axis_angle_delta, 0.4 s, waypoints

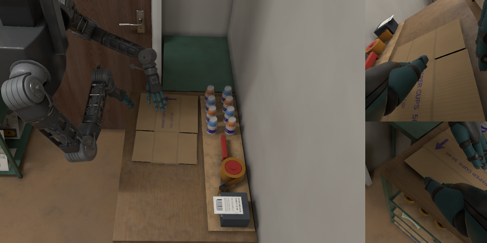R 222 149 94, -41 8 -91, 90 22 -38, 29, tips 55 104 75, 26 142 99, 5 153 102, -17 145 98. L 420 213 62, 0 0 -100, -40 92 0, 29, tips 55 -104 74, 26 -141 100, 5 -154 102, -17 -144 98. Base. Camera 520 -1081 1398, 3 65 -76, 100 1 5

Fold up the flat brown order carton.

right position: 0.4 -0.2 -2.8; gripper: 2.8; thumb: 0.0 0.0 0.0; index: 0.0 0.1 -0.2; ring: 0.0 0.0 0.0
left position: -0.1 -0.1 -2.9; rotation: -0.04 -0.09 0.99 0.1; gripper: 2.8; thumb: 0.0 0.0 0.0; index: 0.0 -0.2 -0.3; middle: 0.0 0.1 0.0; ring: 0.0 0.0 0.0
